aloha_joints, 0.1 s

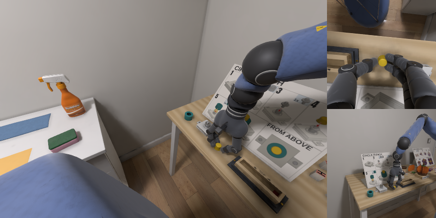R joints 128 5 -108 125 -56 23 129, 485 138 846, 0 0 -100, 14 99 0, 18, tips 0 -21 177, 15 19 179, -15 20 178. Torso joints 459. Base. Camera 111 63 1286, 50 59 -63, 76 -65 0
[2.237, 0.085, -1.892, 2.184, -0.982, 0.394, 2.255, 0.12, 0.000, -0.021, 0.177, 0.015, 0.019, 0.179, -0.015, 0.020, 0.178, 0.459, 0.000, 0.000, 0.000]

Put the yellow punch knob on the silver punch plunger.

[2.237, 0.085, -1.892, 2.185, -0.982, 0.394, 2.255, 0.06, 0.000, -0.016, 0.177, 0.015, 0.013, 0.179, -0.015, 0.015, 0.178, 0.459, 0.000, 0.000, 0.000]
